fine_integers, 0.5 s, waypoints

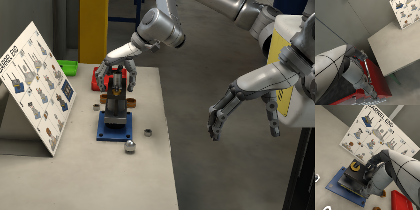R 623 -36 143, 0 0 -100, 100 -8 0, 66, tips 12 11 134, 25 94 135, 7 92 135, -11 44 71. L 417 531 319, 0 0 -100, -100 0 0, 104, tips 9 10 133, 25 -112 135, 7 -113 135, -11 -113 131. Base. Camera 725 1292 750, -16 -88 -44, -99 13 8
62312,-3611,14330,23121,21261,1,6598,1203,1072,13422,2520,9398,13545,694,9181,13540,-1065,4359,7130,41698,53082,31930,22199,-22193,-1,10370,877,991,13309,2490,-11246,13485,651,-11257,13531,-1137,-11328,13127,0,0,0

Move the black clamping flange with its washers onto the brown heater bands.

62362,-3634,14160,23127,21260,15,5113,1338,1595,13428,2516,8465,13536,690,8178,13529,-1066,4369,7152,41707,53080,31917,22193,-22188,-2,10370,877,991,13309,2490,-11246,13485,651,-11257,13531,-1137,-11328,13127,7,-3,2
